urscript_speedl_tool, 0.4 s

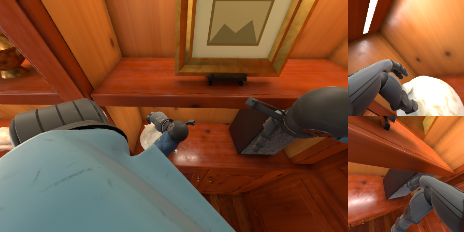R 286 314 203, 0 100 0, 73 0 69, 96, tips 17 -13 122, 29 106 123, 6 107 125, -18 107 121. L -76 465 366, -22 94 27, 58 35 -74, 71, tips 17 -2 123, 27 -87 125, 6 -91 125, -16 -85 121. Camera 673, 0 73 68, 100 0 0

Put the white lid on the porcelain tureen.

speedl(in_tool([0.000, 0.000, 0.000, 0.00, 0.00, 0.00]), a=5) # right
rq_move(0) # right
set_thumb([0.000, 0.000, 0.000]) # right
set_index([0.000, 0.000, 0.000]) # right
set_middle([0.000, 0.000, 0.000]) # right
set_ring([0.000, 0.000, 0.000]) # right
speedl(in_tool([0.117, 0.103, -0.055, 0.08, 0.19, 0.41]), a=5) # left
rq_move(27) # left
set_thumb([-0.003, -0.011, 0.003]) # left
set_index([0.001, -0.009, 0.002]) # left
set_middle([0.000, -0.003, 0.001]) # left
set_ring([-0.004, -0.015, 0.000]) # left
